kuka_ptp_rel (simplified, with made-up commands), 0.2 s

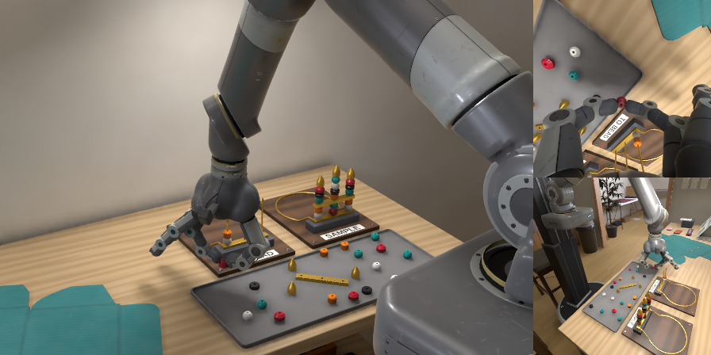R joints -8 53 -13 95 13 37 -55, 648 -19 55, 5 2 -100, 89 45 5, 10, tips 0 -19 157, 30 116 164, 0 15 160, -30 116 164. Torso joints 845. Camera -307 724 782, 68 -60 -42, -65 -76 3

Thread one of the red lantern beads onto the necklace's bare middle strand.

PTP_REL {A1 1.37, A2 -1.43, A3 -2.64, A4 -3.89, A5 -1.72, A6 6.94, A7 -1.40}
GRIP(6.6)
SET_thumb({thumb_x 0.0, thumb_y 1.1, thumb_z 0.7})
SET_index({index_x 0.0, index_y -1.0, index_z 1.0})
SET_ring({ring_x 0.0, ring_y -1.0, ring_z 1.0})
